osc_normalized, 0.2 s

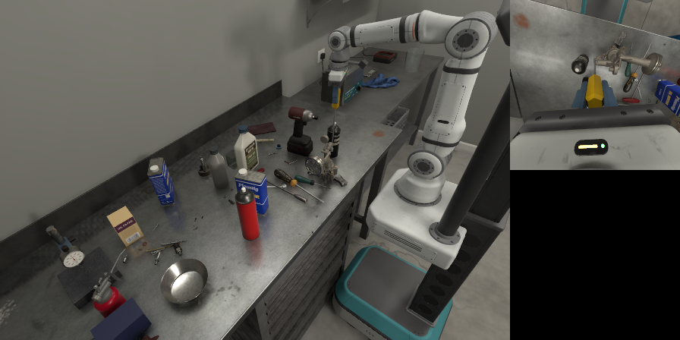R 439 -2 325, -1 -1 -100, -30 95 0, 25. Base. Camera -59 950 853, 56 -53 -64, -74 -67 -10

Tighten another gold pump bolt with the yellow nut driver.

[0.101, 0.055, -0.001, 0.000, 0.040, 0.691, 0.73, 0.000, 0.000, 0.000]
